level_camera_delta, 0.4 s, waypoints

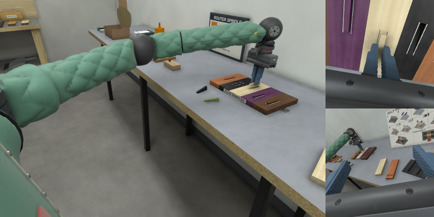R 399 130 -3, 38 7 92, 88 28 -39, 110. L 390 372 855, -7 100 -5, -48 1 88, 8. Base. Camera 1245, -1 51 86, 100 1 0

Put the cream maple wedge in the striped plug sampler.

R500500500 L501506501500500500492 B500500500
